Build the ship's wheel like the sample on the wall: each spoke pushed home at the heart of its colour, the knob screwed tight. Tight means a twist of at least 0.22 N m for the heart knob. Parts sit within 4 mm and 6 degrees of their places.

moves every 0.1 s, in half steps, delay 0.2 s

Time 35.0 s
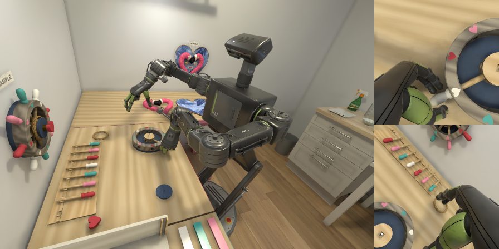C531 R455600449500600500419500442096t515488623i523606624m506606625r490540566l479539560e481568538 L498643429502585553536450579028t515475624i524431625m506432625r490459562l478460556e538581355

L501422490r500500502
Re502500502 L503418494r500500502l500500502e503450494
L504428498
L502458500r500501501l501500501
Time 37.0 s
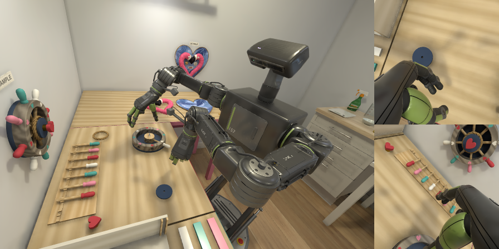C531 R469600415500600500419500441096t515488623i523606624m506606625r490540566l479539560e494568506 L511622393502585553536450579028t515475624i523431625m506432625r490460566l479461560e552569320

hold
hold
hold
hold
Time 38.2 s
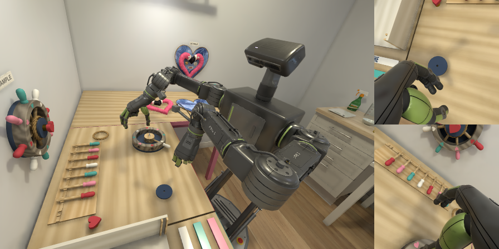C531 R459605413502600496405500468080t515498624i524591626m506596625r490540566l479539560e489568500 L516614380505591542544461581028t515475624i523431625m506432625r490460566l479461560e558563313

R436532477490568503500t500512500i500489500m500488500e465504432 L546428404471520507500e585426456
R436532477492568503500t500511500i500489500m500488500 L550436401471520507500e599428458
R436532475491568505500t500510500i500488500m500488500 L553450393471522509500e610464451
R436536473493568505500t500509500i500494500m501489500 L554466387473522509500e616498450
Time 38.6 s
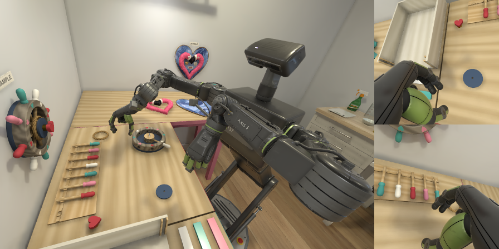C531 R442614407497599488403500526049t515514625i524577626m506580625r490540566l479539560e479570482 L527598355505598518559483579028t515475624i523431625m506432625r490460566l479461560e580546300

R438540474496568504500t500508500i500495500m501495500 L554486383479522508500e632524449
R442542476498568504500t500503500m500496500 L554498381485522505500
R446550478500568504500t500499500m500499500 L554502381492520503500
R452552479500566502500t500504499i499496499m500496499r500500499l500500499 L554500383496520502500
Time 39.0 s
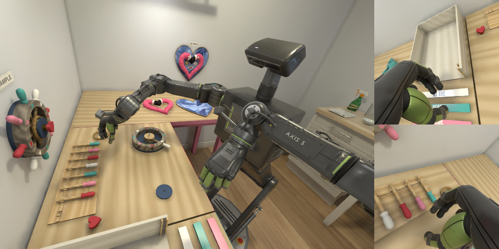C531 R429622402490599488424500565032t515523625i524570626m507570625r490540566l479539560e475573468 L537594332501600503571498570028t515475624i523431625m506432625r490460566l479461560e601547291

R465544484500554502500t500502500i500499500m500499500r501500500 L546494400498516500500
R479530492500536502500r500501500 L536488425498512500500
R488516499500518500500r500500501 L520490462498508500500
Ri500501500l500500501 L507496491
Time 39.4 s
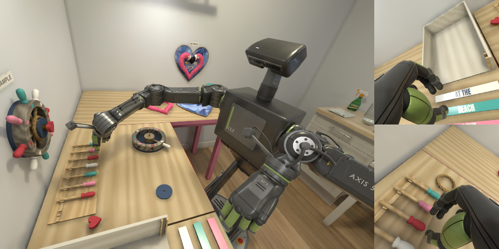C531 R420632398484599494460499592027t515525624i524567625m506567625r490540566l479539559e474579446 L547593308500600501579500561028t515475624i523431625m506432625r490460566l479461560e632559288

L500498502
R502498504
hold
hold
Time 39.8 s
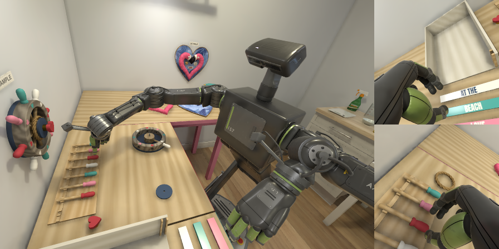C531 R419634398484599494464500593028t515525625i524568626m506568625r490540567l478539560e475581442 L549593305500600500581500558028t515475624i523431625m506432625r490460566l479461560e638562289

hold
hold
R500498502 L500498504
L499498506
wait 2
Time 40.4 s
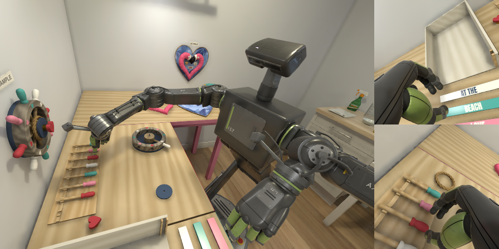C531 R419634398484599494464500593028t515525625i524568626m506568625r490540567l478539560e475580442 L549593306500600500581500559028t515475624i523431625m506432625r490460566l479461560e637561288

hold
R494512499498500502500
R488528497
R490540497
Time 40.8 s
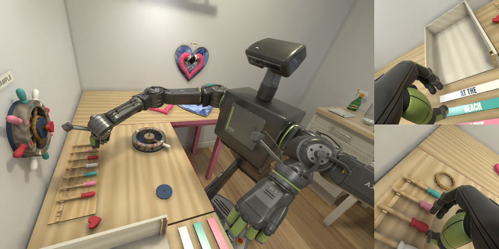C531 R419634398484599494464500593028t515525625i524568626m506568625r490540567l478539560e475580442 L549593306500600500581500559028t515475624i523431625m506432625r490460566l479461560e637561288

R494542497
R498534500
R500520502
hold
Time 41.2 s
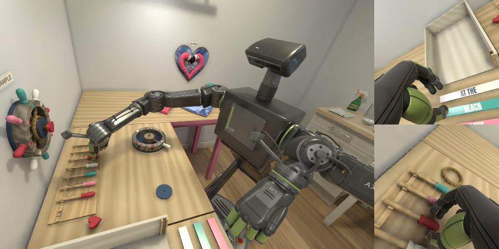C531 R416643397484598494464500593028t515525625i524568626m506568625r490540567l478539560e476585439 L549593306500600500581500559028t515475624i523431625m506432625r490460566l479461560e637561288

R502500502
Rm500501500
hold
Rt500506500i500494500m500496500
hold
Rt500506500i500494500
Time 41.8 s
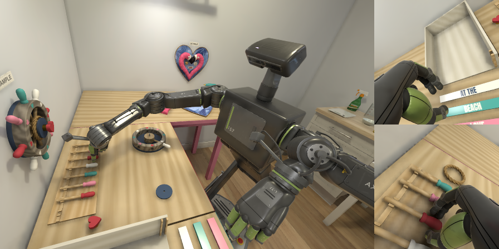C531 R416645397484598494464500593028t515525625i524568626m506568625r490540567l478539560e476586438 L549593306500600500581500559028t515475624i523431625m506432625r490460566l479461560e637561288

Rt500505500i500494500m500496501
Rt500505500i500494500m500496501
Rt500500499i500499499m500495500
Rt500503499i499498499m500499499
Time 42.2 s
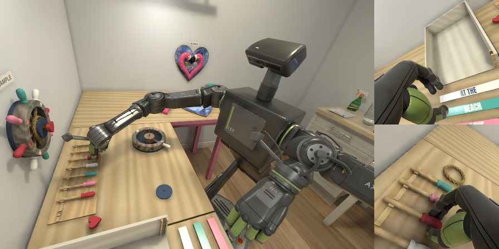C531 R416644397484598494464500593017t515531625i524562626m506564625r490540567l478539560e476586438 L549593306500600500581500559028t515475624i523431625m506432625r490460566l479461560e637561288

Rt500510497i499494498m500497498r500500499l501500499
Rt501517495i499491498m499495498r500500497l501500497
Rt502520494i498489497m499492497
R502498502r500500497l501500497
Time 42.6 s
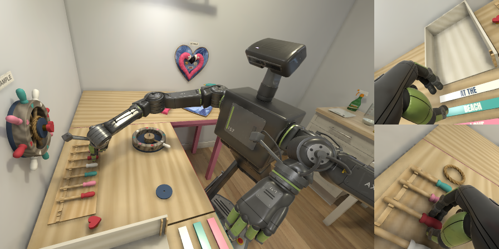C531 R416645397484598494464500593016t515531625i524561626m507562625r490540566l479539560e476586438 L549593306500600500581500559028t515475624i523431625m506432625r490460566l479461560e637561288

R500490502r500500497l501500497e498488498
R502476504r500500497
R503454508500494502500r500500497l500500498
R507436515500486500500r500500497l500500498
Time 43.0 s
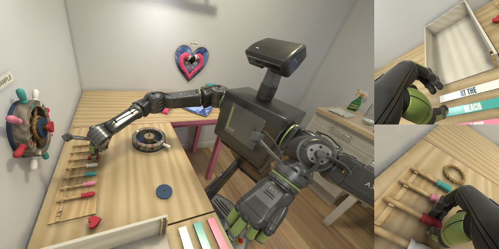C531 R416644397484598494464500593013t515533625i524560626m506562625r490540563l479539556e476585438 L549593306500600500581500559028t515475624i523431625m506432625r490460566l479461560e637561288

R516430542500474500500
R527434569498460500500r500501497l500501498
R534454596498452498500 L500496504
R543476613500450498500e529480664
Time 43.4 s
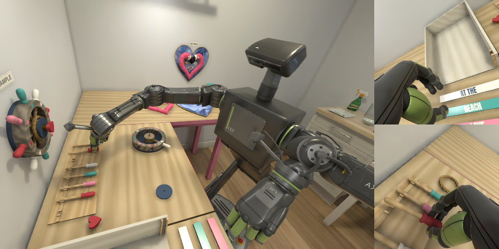C531 R419630403484598491451500587013t515533625i524560626m506561625r491540559l479539553e474578457 L549593306500600500581500559028t515475624i523431625m506432625r490460566l479461560e637561288

R548492620500448500500e551484666
R550498618500448498500r499501499l500501499e572490660
R548498618500448498500
R548498620500448500500
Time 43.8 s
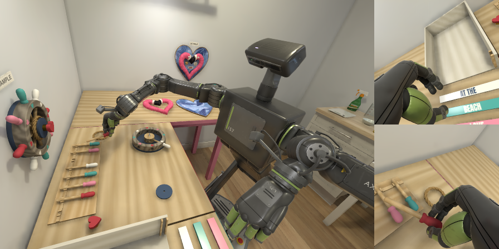C531 R427626424488598486425500566013t515533625i524560626m506561625r491541557l479540552e480575485 L548593306500600500581500559028t515475624i523431625m506432625r490460566l479461560e637561288

R548498620500448500500t502518494r500501499l500501499
R548498620500448498500
R548496618500448498500e642488587
R548498616498448500500e636492562
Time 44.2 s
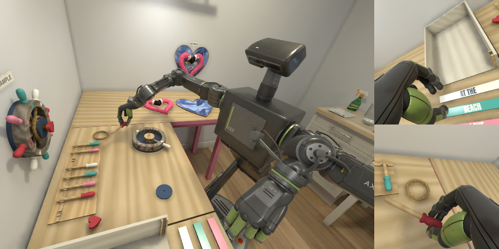C531 R437626449494598483405500531013t515533625i524560626m506561625r490542557l478541551e504572515 L548593306500600500581500559028t515475624i523431625m506432625r490460566l479461560e637561288

R543510607498450500500e615480540
R538520596500454500500e580468520
R532528584502458500500e559478512
R525536567500464500500e539506508
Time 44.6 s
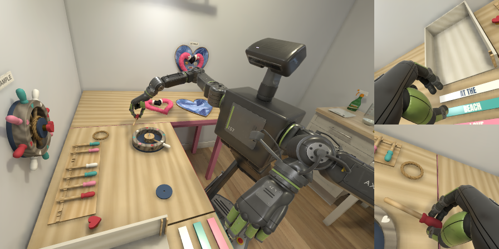C531 R448627474502598481400501493013t515533625i524560626m506561625r490542556l478542551e532569530 L549593306500600500581500559028t515475624i523431625m506432625r490460566l479461560e637561288

R517536546500472500500e518520504 L500500498
R508520519500484502500e504508500
R504506502e502502500
hold
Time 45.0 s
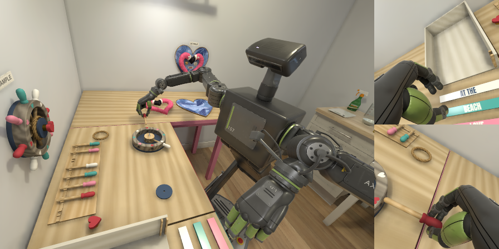C531 R453634490506598483405500468013t515533625i524560626m506561625r490542556l478542551e541568532 L549592306500600500581500559028t515475624i523431625m506432625r490460566l479461560e637561288

hold
hold
hold
R500500496
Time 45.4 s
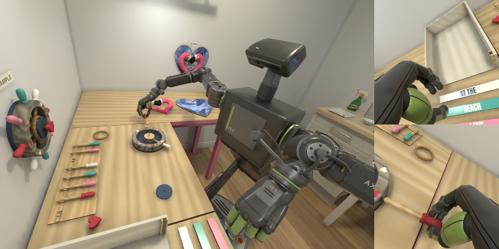C531 R454635490506598483406500465013t515533625i524560626m506561625r490542556l478542551e542569532 L549593306500600500581500559028t515475624i523431625m506432625r490460566l479461560e637561288

hold
hold
hold
R494512501498498498500
R490526501496498498500
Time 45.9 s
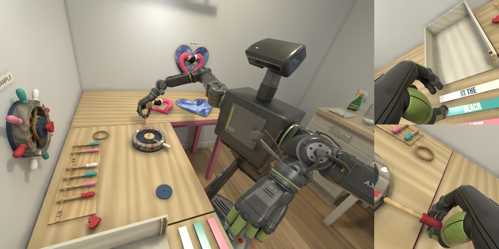C531 R454635490506598483406500465013t515533625i524560626m506561625r490542556l478542551e541569532 L549593306500600500581500559028t515475624i523431625m506432625r490460566l479461560e637561288

R492528495496498498500
R499522488
R506512479
R511502471
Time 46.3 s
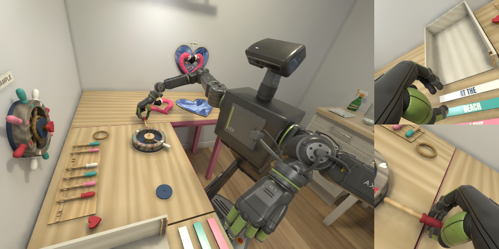C531 R452641490508598481407500464013t515533625i524560626m506561625r490542556l478542551e538570531 L549593306500600500581500559028t515475624i523431625m506432625r490460566l479461560e637561288

R514498463
R517498455
R519498450
R519498450
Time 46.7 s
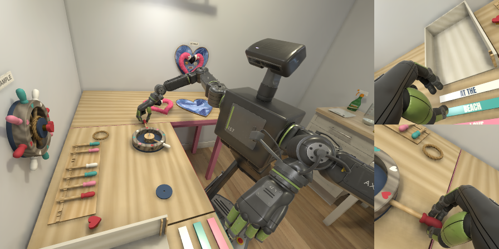C531 R455642481508598481407500464013t515533625i524560626m506562625r490542556l478542551e537568531 L549593306500600500581500559028t515475624i523431625m506432625r490460566l479461560e637561288

R517498455
R514498461
R511498471e496508500
R508498481e498508500
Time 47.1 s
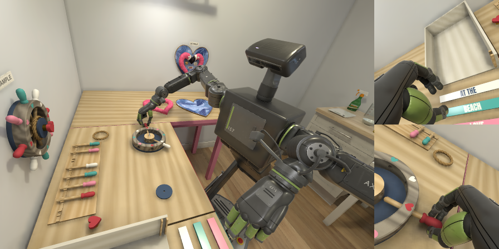C531 R459642473508598481407500464013t515533625i524560626m506562625r490542556l478542551e535566531 L549593306500600500581500559028t515475624i523431625m506432625r490460566l479461560e637561288

R503498490
Rt501518494i498488496m500493498r500501500
hold
hold
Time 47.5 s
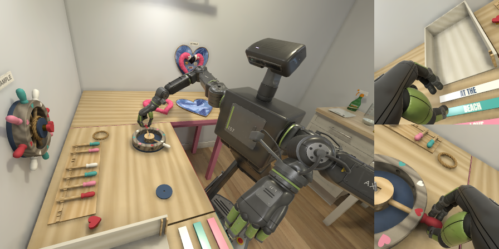C531 R460642469508598481407500464013t515533624i524560626m506562625r490542556l478542551e535567530 L549593306500600500581500559028t515475624i523431625m506432625r490460566l479461560e637561288

hold
Rt501514496i499491497m500495498
Rt500505499i500497499m500498499
Rt500499500i500501500m500501500
R502498498t500497500i499504500m500503500
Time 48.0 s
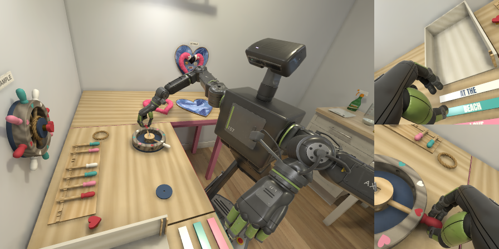C531 R460642469508598481407500464013t514532625i524560626m506562625r490543556l478542551e534567530 L549593306500600500581500559028t515475624i523431625m506432625r490460566l479461560e637561288

Rt500495500i500505500m500505500
Rt501493499i500509499m500508499r500498503l500499503
Rt501495500i500506500m500504500r500498507
Rt501498500i500503500r500499505l501498506
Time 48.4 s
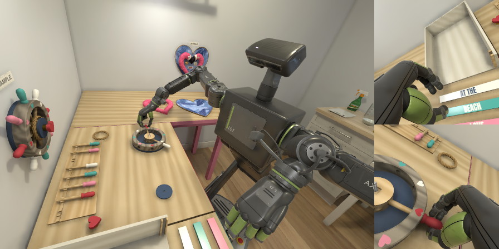C531 R460642469508598481407500464020t514529625i524563626m506564625r490543556l478542551e535567530 L549593306500600500581500559028t515475624i523431625m506432625r490460566l479461560e637561288

R500496500r500500503l500499503
R500484502r500500502
R496468500500502500500l500500502
R489446485500510500500r500500502
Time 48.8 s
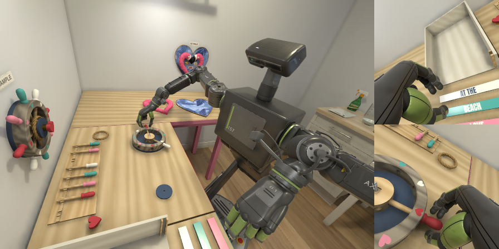C531 R460642469508598481407500464029t515525625i524569626m506569625r490541562l478540556e535567530 L549593306500600500581500559028t515475624i523431625m506432625r490460566l479461560e637561288

R484432464500520500500r500500502e490506499
R474444437500534500500r500500502l501500502e455534489
R464464416502546500500e416538477
R456480401504554500500r500499501e376522453
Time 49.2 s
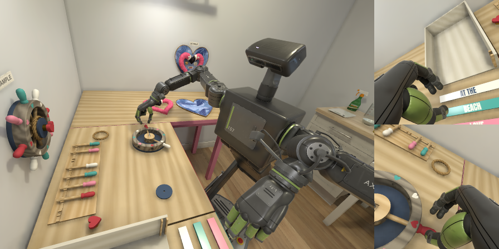C531 R458631466506598480404501471029t515525625i524568626m506569625r490541564l478540558e535567530 L549593306500600500581500559028t515475624i523431625m506432625r490460566l479461560e637561288

R453488391502558502500e353510425
R452496384502560502500e346506398
R452498382502560500500e350500372
R454498383502560500500e368496352 Le502498500
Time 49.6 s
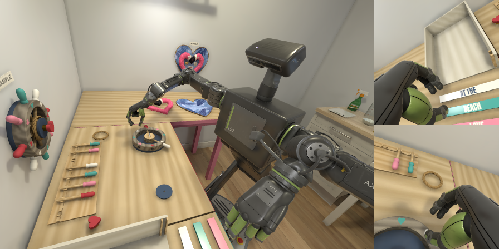C531 R449626446499598481400500509029t515525625i524568626m506569625r490540566l479539559e511572520 L549593306500600500581500559028t515475624i523431625m506432625r490460566l479461560e637561288

R454498385502560500500e392496338
R455498387502560500500e417500331
R456498385502558500500e441504327
R459506391502554500500e465508334
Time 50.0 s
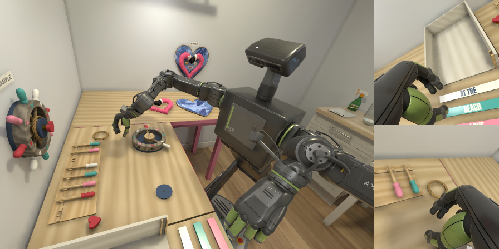C531 R437626421491598484415500552029t515525625i524568626m506569625r490540566l479540559e482572489 L548593306500600500581500559028t515475624i523431625m506432625r490460566l479461560e637561288

R464514402500552502500
R467522414500548502500
R471530429500540502500
R481532450500530502500
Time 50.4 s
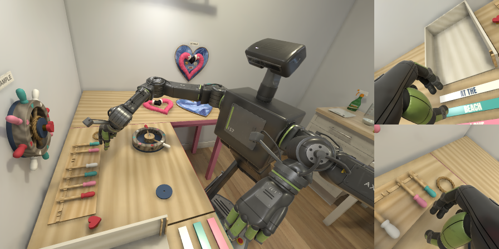C531 R428628397486599490444500583029t515525625i524568626m506569625r490540566l479540559e474574453 L548593306500600500581500559028t515475624i523431625m506432625r490460566l479461560e637561288

R490516479500516502500
hold
R500498504
hold
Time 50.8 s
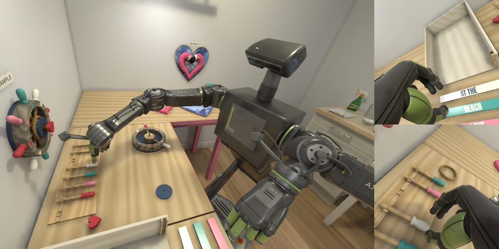C531 R423634386484599495465499594029t515525625i524568626m506568625r490540566l479540559e477578431 L549593305500600500581500559028t515475624i523431625m506432625r490460566l479461560e637561288

R498504502
R492518499498500500500
R488532499
R490540501498498500500
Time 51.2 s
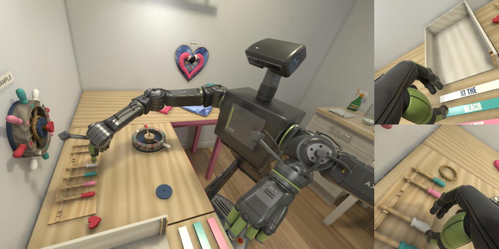C531 R423634386483598494464499593029t515525625i524568626m506568625r490540566l479539559e477579431 L549593306500600500581500559028t515475624i523431625m506432625r490460566l479461560e637561288

R496540502
R500530502
R500516502
hold
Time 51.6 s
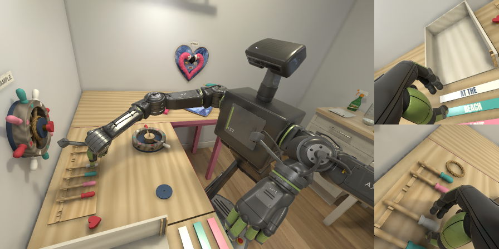C531 R421642385484598493463501593029t515525625i524568626m506568625r490540566l479539559e478583429 L549593306500600500581500559028t515475624i523431625m506432625r490460566l479461560e637561288

hold
hold
Rt500506500i500493500m500495500
R502500502
Rt500506499i500493499
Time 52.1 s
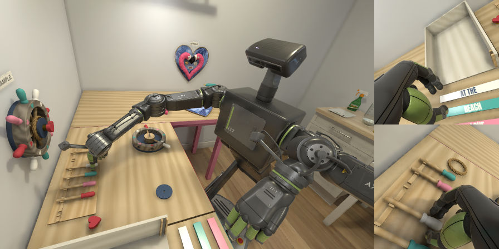C531 R421644385484598493463500593028t515525625i524568626m506568625r490540566l479539559e479584428 L549593306500600500581500559028t515475624i523431625m506432625r490460566l479461560e637561288

Rt500505499i500493499m500495500
Rt500505500i500494500
Rt500499500i500499500m500496500
Rt500502499i499498499m500499500
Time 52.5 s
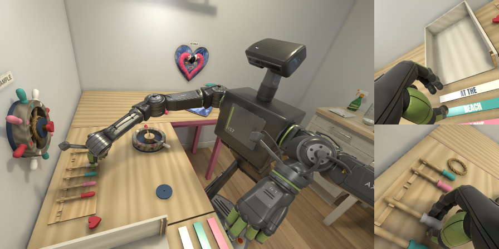C531 R421645385484598493463500593017t515531624i524561626m506563625r490540566l479539559e479584428 L549593306500600500581500559028t515475624i523431625m506432625r490460566l479461560e637561288

Rt501509497i498495498m500497499r500500499l500500499
Rt501517495i498492497m500495497r500500497l500500497
Rt502518494i498491497m499494497
R502496502i499490497m499493497r500500497
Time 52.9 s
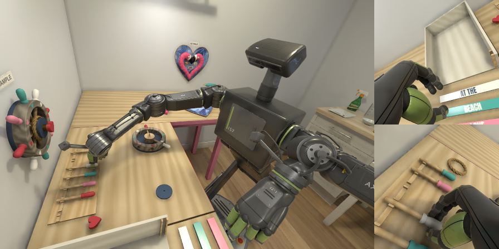C531 R421644385484598493463500593016t515530624i524560626m506561625r490540566l479540559e479584428 L549593306500600500581500559028t515475624i523431625m506432625r490460566l479461560e637561288

R502488502r500500497l501501498
R500472504500498500500l501501498
R499452506500490500500t501516495r500500497l501501498e490468519
R500440516500476500500r500500497l500500498
